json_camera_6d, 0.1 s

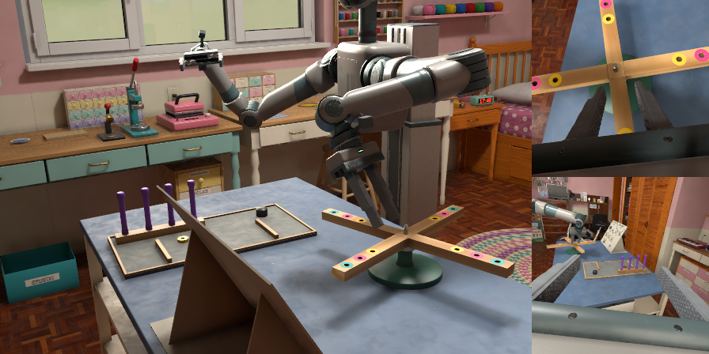R -231 -401 1939, 10 38 -92, -99 12 -6, 128. L 255 88 1159, 42 89 -18, -75 22 -63, 48. Base. Camera 548, -4 -96 -29
{"right": {"position": [-0.231, -0.401, 1.939], "rotation": [-0.086, -0.916, -0.391, -0.991, 0.118, -0.059], "gripper": 0.128}, "left": {"position": [0.255, 0.088, 1.159], "rotation": [0.517, -0.399, -0.758, -0.746, 0.223, -0.627], "gripper": 0.048}, "base": [0.000, 0.000, 0.000]}

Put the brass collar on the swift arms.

{"right": {"position": [-0.231, -0.401, 1.939], "rotation": [-0.084, -0.917, -0.391, -0.991, 0.117, -0.060], "gripper": 0.128}, "left": {"position": [0.223, 0.062, 1.156], "rotation": [0.408, -0.394, -0.824, -0.841, 0.189, -0.507], "gripper": 0.040}, "base": [0.000, 0.000, 0.000]}
